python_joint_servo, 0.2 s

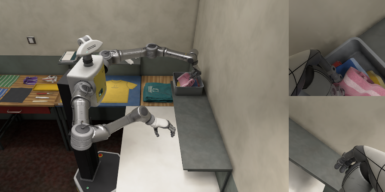R joints 58 87 -67 131 39 -51 72, 621 -308 483, 20 4 -98, 97 16 20, 69, tips 12 8 134, 25 94 135, 7 94 135, -11 94 131. L joints 81 49 -79 45 92 -73 21, 797 429 428, -40 -6 -91, -90 -14 40, 0, tips 16 -37 135, 27 -54 136, 4 -52 135, -11 -50 130. Torso joints 944. Base. Camera 649 -1256 1485, -13 79 -61, 99 16 0
right.servo_j([1.019, 1.510, -1.176, 2.286, 0.678, -0.889, 1.251])
right.gripper.move(0.069)
right.move_thumb(0.012, 0.008, 0.134)
right.move_index(0.025, 0.094, 0.135)
right.move_middle(0.007, 0.094, 0.135)
right.move_ring(-0.011, 0.094, 0.131)
left.servo_j([1.417, 0.857, -1.377, 0.784, 1.610, -1.276, 0.374])
left.gripper.move(0.000)
left.move_thumb(0.016, -0.037, 0.135)
left.move_index(0.027, -0.054, 0.136)
left.move_middle(0.004, -0.052, 0.135)
left.move_ring(-0.011, -0.050, 0.130)
torso.move(0.944)
base.move(0.000, 0.000, 0.000)

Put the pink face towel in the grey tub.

right.gripper.move(0.070)
right.move_thumb(0.011, 0.008, 0.134)
right.move_middle(0.006, 0.094, 0.135)
left.servo_j([1.416, 0.848, -1.375, 0.768, 1.607, -1.269, 0.366])
left.gripper.move(0.010)
left.move_thumb(0.015, -0.033, 0.134)
left.move_index(0.026, -0.070, 0.137)
left.move_middle(0.007, -0.069, 0.135)
left.move_ring(-0.011, -0.067, 0.131)
